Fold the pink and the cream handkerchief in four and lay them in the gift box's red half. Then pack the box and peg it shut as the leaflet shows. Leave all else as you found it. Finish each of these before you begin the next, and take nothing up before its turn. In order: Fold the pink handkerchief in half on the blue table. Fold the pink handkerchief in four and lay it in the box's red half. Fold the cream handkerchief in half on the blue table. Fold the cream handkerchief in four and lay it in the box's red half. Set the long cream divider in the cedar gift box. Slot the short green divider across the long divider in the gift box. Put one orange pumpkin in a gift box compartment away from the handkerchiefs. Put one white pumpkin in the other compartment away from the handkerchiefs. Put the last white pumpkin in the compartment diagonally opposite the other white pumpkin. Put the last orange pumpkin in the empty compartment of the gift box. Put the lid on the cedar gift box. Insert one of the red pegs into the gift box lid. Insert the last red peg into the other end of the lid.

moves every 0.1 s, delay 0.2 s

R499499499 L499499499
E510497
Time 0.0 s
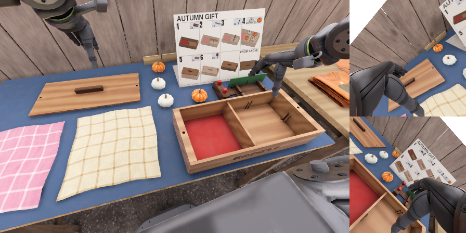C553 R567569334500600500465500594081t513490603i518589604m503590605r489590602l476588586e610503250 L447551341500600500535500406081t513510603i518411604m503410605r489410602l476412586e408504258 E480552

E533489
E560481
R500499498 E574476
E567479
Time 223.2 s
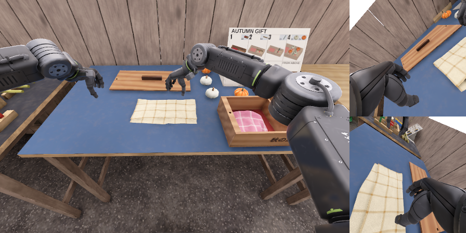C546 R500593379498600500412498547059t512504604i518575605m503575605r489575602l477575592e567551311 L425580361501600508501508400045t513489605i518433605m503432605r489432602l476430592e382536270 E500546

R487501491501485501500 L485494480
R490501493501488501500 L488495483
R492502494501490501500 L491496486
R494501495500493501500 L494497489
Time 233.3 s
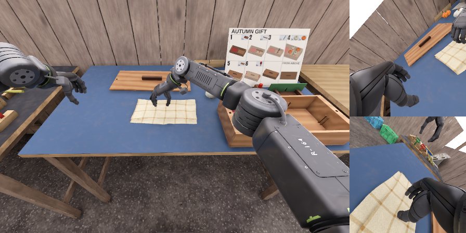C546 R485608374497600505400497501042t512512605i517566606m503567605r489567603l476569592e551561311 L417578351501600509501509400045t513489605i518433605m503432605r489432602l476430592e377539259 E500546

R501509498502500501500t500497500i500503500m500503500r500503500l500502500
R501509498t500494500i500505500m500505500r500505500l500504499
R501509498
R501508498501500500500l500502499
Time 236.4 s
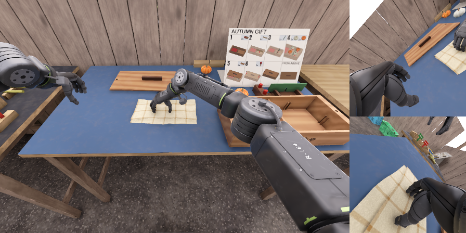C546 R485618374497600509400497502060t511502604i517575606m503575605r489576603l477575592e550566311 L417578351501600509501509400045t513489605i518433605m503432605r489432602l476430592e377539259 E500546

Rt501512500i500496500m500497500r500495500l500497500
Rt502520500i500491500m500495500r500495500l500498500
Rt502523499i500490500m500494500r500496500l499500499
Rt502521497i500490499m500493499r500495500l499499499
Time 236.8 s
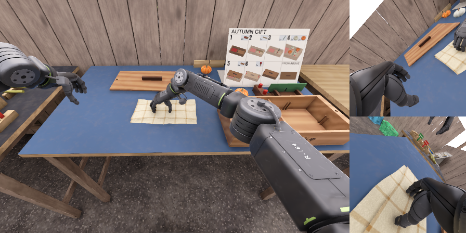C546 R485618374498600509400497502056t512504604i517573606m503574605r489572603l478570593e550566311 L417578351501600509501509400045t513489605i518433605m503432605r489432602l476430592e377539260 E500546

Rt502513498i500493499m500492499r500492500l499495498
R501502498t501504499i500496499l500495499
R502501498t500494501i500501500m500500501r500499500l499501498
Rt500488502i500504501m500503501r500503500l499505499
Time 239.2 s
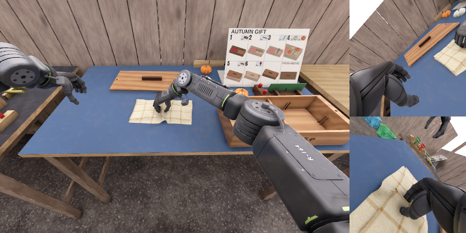C546 R485617374490599509401490502016t512524604i517553605m503552605r489553602l476554592e553568311 L417578351501600509501509400045t513489605i518433605m503432605r489432602l476430592e377539260 E500546

R501502498500500503500t501503501
R501503498500500503500t501503501i500495500m500495500r500496500l501494500
R501503499500500503500t501504500i500495500m500495500r500496500l501494500
R501503499t501505500i500495500m500494500r500496500l500494500
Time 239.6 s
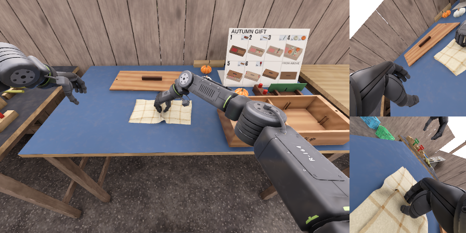C546 R485617374487599509401487501008t511528604i517548605m503548605r489549602l476550592e554569311 L417578351501600509501509400045t513489605i518433605m503432605r489432602l476430592e377539259 E500546

Rt501506500i500494499m500494500r500495500l500494500
Ri500494499m500494500r500495500l500495500
Rt501505499i500496499m500497499r500494500
R501503499t502514495i500491497m501495497
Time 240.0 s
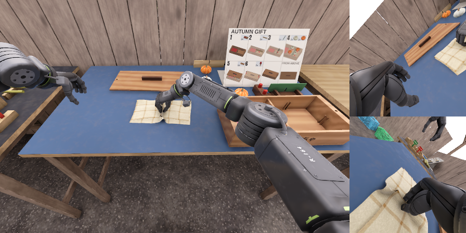C546 R485617374485598509401485501001t511530605i517544606m503543606r489543602l476542592e555569311 L417578351501600509501509400045t513489605i518433605m503432605r489432602l476430592e377539260 E500546

Rt503522491i499488495m501493496
Rt503525490i498487494m501492496
hold
hold
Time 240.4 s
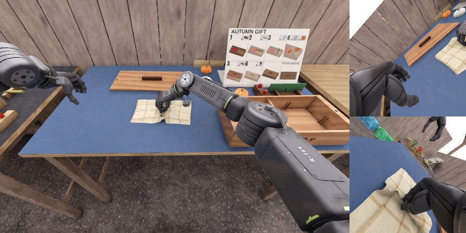C546 R485617374485598509401485501000t512530605i519542606m503542606r489539602l477540592e555569311 L417578351501600509501509400045t513489605i518433605m503432605r489432602l476430592e377539260 E500546

Ri495492496
hold
Ri495492496
Ri496491496
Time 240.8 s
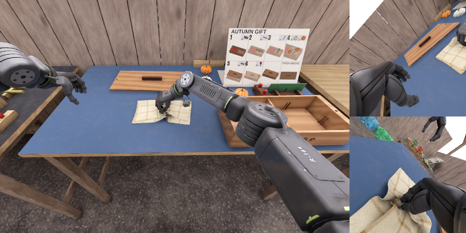C546 R485617374485598509401485501000t511531605i521539604m503542606r489539602l477540592e555569311 L417578351501600509501509400045t513489605i518433605m503432605r489432602l476430592e377539260 E500546

Ri497490495
Ri498489495
hold
hold
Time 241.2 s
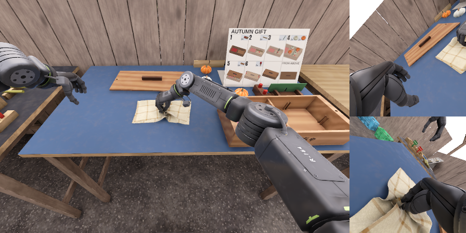C546 R485617374485598509401485501000t510532605i518540605m503542606r489538602l477540592e555569311 L417578351501600509501509400045t513489605i518433605m503432605r489432602l476430592e377539260 E500546

R501500499i500488495
R501497500499500499500
R501493500499500498500
R501489499499500497500
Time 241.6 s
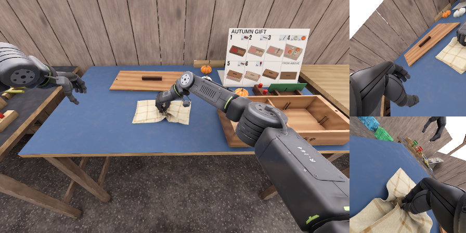C546 R485617374486599509401485501000t509532605i516540605m502542606r489538602l477540592e555569311 L417578351501600509501509400045t513489605i518433605m503432605r489432602l476430592e377539259 E500546

R501486498499500497500
R501485498499500497500
R501485499499500496500
R500486499499500496500
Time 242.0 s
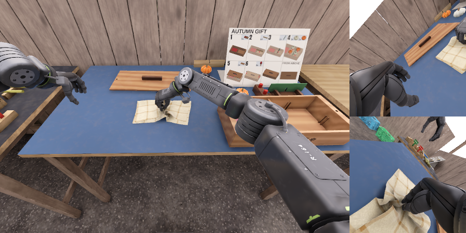C546 R485613374489599508401489502000t509532605i517540605m502542606r489538602l477540592e554566311 L417578351501600509501509400045t513489605i518433605m503432605r489432602l476430592e377539259 E500546

R500486499500500496500
R501487498500500497500
R501489498
R501492499
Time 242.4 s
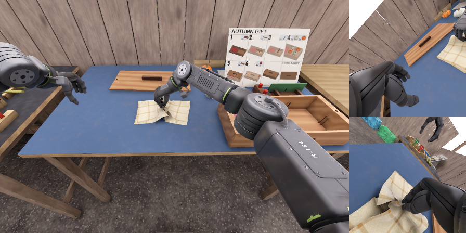C546 R485609374494600507400494502000t509532605i517540605m502542606r489538602l477540592e552563311 L417578351501600509501509400045t513489605i518433605m503432605r489432602l476430592e377539259 E500546

R501495499
hold
R501499498
hold
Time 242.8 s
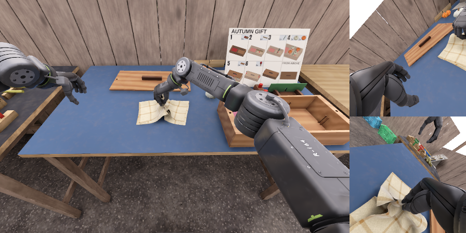C546 R485607374494600507400494502000t509532605i517540605m502542606r489538602l477540592e552562311 L417578351501600509501509400045t513489605i518433605m503432605r489432602l476430592e377539259 E500546

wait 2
R501497498
R501495498499500500500
R501490497
R501487497499499499500
R502484496
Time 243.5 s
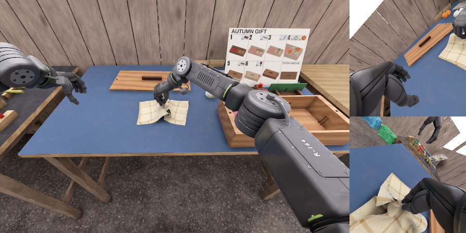C546 R485605374495600506400494502000t509532605i517540605m502542606r489538602l477540592e552561311 L417578351501600509501509400045t513489605i518433605m503432605r489432602l476430592e377539259 E500546

R501483496499500499500
R501482496499500499500
R501482496499500499500
R501482496499500499500
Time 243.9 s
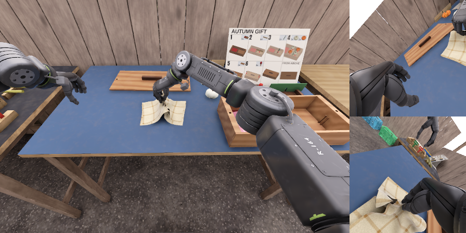C546 R485599373496600505400496501000t509532605i517540605m502542606r489538602l477540592e553558312 L417578351501600509501509400045t513489605i518433605m503432605r489432602l476430592e377539259 E500546

R502483496499500498500
R502483497
R501484497499500499500
R501487497
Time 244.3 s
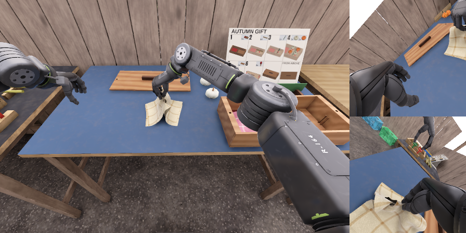C546 R486594372498600504400498501000t509532605i517540605m502542606r489538602l477540592e552555312 L417578351501600509501509400045t513489605i518433605m503432605r489432602l476430592e377539259 E500546

R501491497
hold
hold
hold
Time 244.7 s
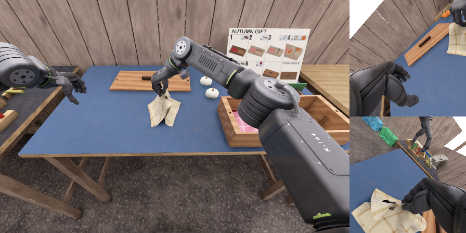C546 R486591371498600503400498501000t509532605i517540605m502542606r489538602l477540592e552553312 L417578351501600509501509400045t513489605i518433605m503432605r489432602l476430592e377539259 E500546

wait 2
R501498498
R501497498
R501494498
R501492499e496493500 Le501500502
R502490499
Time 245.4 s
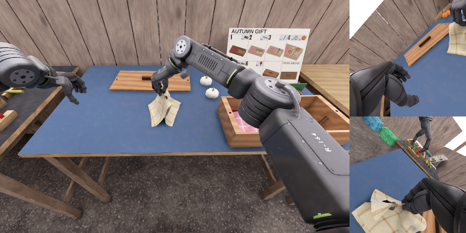C546 R486590371498600503400498501000t509532605i517540605m502542606r489538602l477540592e552553312 L417578351501600509501509400045t513489605i518433605m503432605r489432602l476430592e377539259 E500546

R502488498
R503486498
R503484497
R504483497
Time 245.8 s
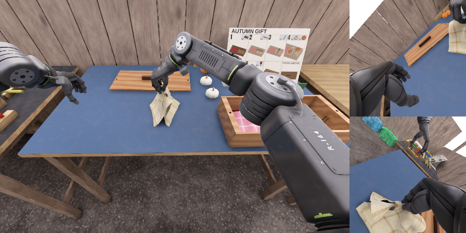C546 R486586371498600503400498501000t509532605i517540605m502542606r489538602l477540592e552550312 L417578351501600509501509400045t513489605i518433605m503432605r489432602l476430592e377539259 E500546

R505481497500501500500
R507480496500506500500
R509480495500511500500
R511481495499515500500
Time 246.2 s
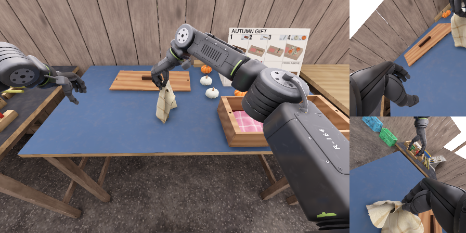C546 R487581371498600503400498502000t509532605i517540605m502542606r489538602l477540592e554547312 L417578351501600509501509400045t513489605i518433605m503432605r489432602l476430592e377539259 E500546

R513481494499516501500
R515483493499517501500e527486495
R516484493500517501500
R518486492500517500500
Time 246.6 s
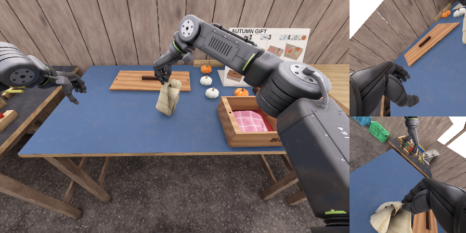C546 R491574370499600503402498520000t509532605i517540605m502542606r489538602l477540592e564542310 L417578351501600509501509400045t513489605i518433605m503432605r489432602l476430592e377539259 E500546

R519488492499517500500
R520491491499517500500
R521492491499517500500
R521493491500517500500
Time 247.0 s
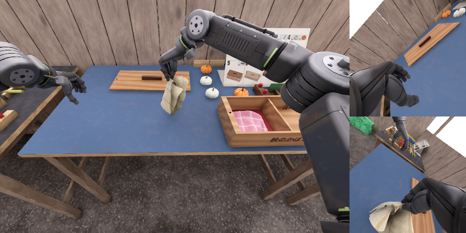C546 R496569367499600503408498540000t509532605i517540605m502542606r489538602l477540592e573537308 L417578351501600509501509400045t513489605i518433605m503432605r489432602l476430592e377539259 E500546

R521494490500517500500
R520494490500517500500
R520495489499517500500e519487488
R520495489499517500500e517486488
